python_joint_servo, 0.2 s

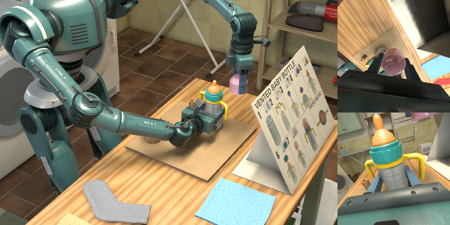R joints 63 11 -92 53 -1 45 -117, 530 129 959, 1 100 -7, 100 -1 0, 56. L joints 105 12 -115 49 116 -84 77, 611 131 1074, 0 0 -100, 70 -71 0, 55. Torso joints 457. Base. Camera 1260 -1218 1951, -47 69 -55, 83 56 0
right.servo_j([1.091, 0.186, -1.610, 0.930, -0.022, 0.785, -2.038])
right.gripper.move(0.056)
left.servo_j([1.839, 0.213, -2.011, 0.862, 2.019, -1.463, 1.346])
left.gripper.move(0.055)
torso.move(0.457)
base.move(0.000, 0.000, 0.000)

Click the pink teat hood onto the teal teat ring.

right.servo_j([1.090, 0.185, -1.609, 0.927, -0.023, 0.786, -2.040])
right.gripper.move(0.047)
left.servo_j([1.944, 0.314, -2.000, 1.124, 2.029, -1.465, 1.487])
left.gripper.move(0.046)
